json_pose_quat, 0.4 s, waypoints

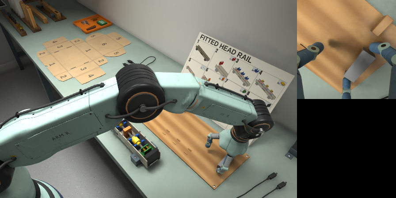R 494 -372 23, 3 24 -97, -12 -96 -24, 93, tips 0 -55 147, 47 27 147, -47 27 147. Base. Camera -44 -484 752, 57 46 -67, 61 -79 -2
{"arm": {"position": [0.494, -0.372, 0.023], "rotation": [0.119, -0.991, 0.060, -0.008], "gripper": 0.093, "thumb": [0.000, -0.055, 0.147], "index": [0.047, 0.027, 0.147], "middle": [-0.047, 0.027, 0.147]}, "base": [0.000, 0.000, 0.000]}

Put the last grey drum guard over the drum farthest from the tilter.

{"arm": {"gripper": 0.077, "thumb": [0.000, -0.048, 0.147], "index": [0.040, 0.023, 0.147], "middle": [-0.040, 0.022, 0.147]}}
